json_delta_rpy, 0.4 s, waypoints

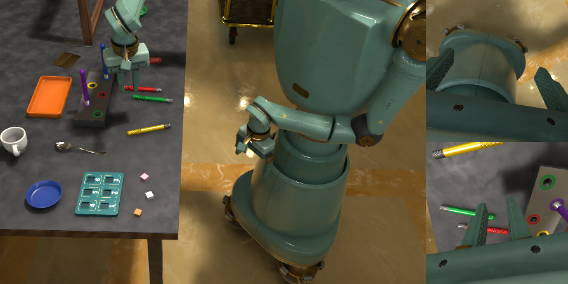R 544 -289 911, 0 0 -100, 94 -33 0, 26. L 284 -22 665, 0 0 -100, 0 -100 0, 110. Camera 1046 564 1712, -49 -50 -72, -76 65 7

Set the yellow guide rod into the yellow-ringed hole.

{"right": {"position": {"x": 5.7, "y": 41.3, "z": -19.6}, "rotation": {"roll": -0.1, "pitch": 0.0, "yaw": 49.0}}, "left": {"position": {"x": -0.1, "y": 0.0, "z": -0.1}}}
